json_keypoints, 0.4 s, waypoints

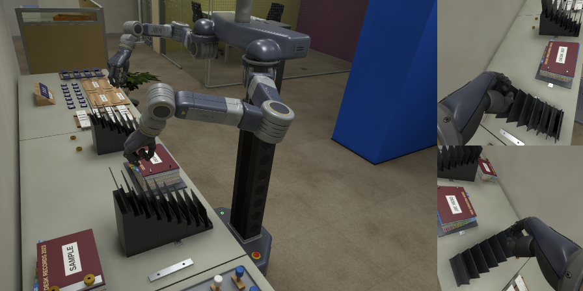R 429 -308 318, -1 0 -100, 82 57 0, 15, tips 19 56 117, 22 86 128, 4 86 125, -10 38 58, -21 38 54. L 506 296 284, -32 -3 -95, -72 66 22, 21, tips 19 -56 117, 23 -97 125, 4 -87 126, -10 -38 59, -21 -37 55. Base. Camera 742 1070 795, -45 -74 -49, -87 48 6
{"right": {"points": [429.4, -308.6, 437.7, 414.4, -318.3, 317.8, 443.1, -298.6, 317.6], "thumb": [18.7, 56.5, 117.0], "index": [22.5, 86.1, 127.8], "middle": [4.5, 86.4, 125.1], "ring": [-9.7, 37.6, 58.4], "little": [-21.1, 37.6, 54.3]}, "left": {"points": [544.6, 299.4, 397.5, 491.9, 309.4, 288.3, 521.0, 282.4, 279.4], "thumb": [18.8, -56.1, 116.8], "index": [23.1, -96.9, 125.0], "middle": [4.2, -86.5, 125.8], "ring": [-10.1, -37.9, 58.7], "little": [-21.0, -37.5, 54.6]}, "base": [0.0, 0.0, 0.000]}

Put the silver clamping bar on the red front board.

{"right": {"points": [429.3, -308.6, 437.5, 414.2, -318.5, 317.6, 443.0, -298.6, 317.5], "thumb": [18.8, 56.3, 117.1], "index": [22.7, 85.8, 126.9], "middle": [4.5, 86.5, 125.1], "ring": [-10.1, 38.0, 58.6], "little": [-20.4, 37.8, 54.4]}, "left": {"points": [544.3, 299.0, 397.8, 480.2, 319.6, 292.0, 532.2, 271.4, 276.1], "thumb": [15.6, -1.2, 125.9], "index": [16.4, -104.9, 124.0], "middle": [5.7, -45.6, 86.8], "ring": [-10.0, -38.4, 62.2], "little": [-21.0, -38.0, 56.6]}}
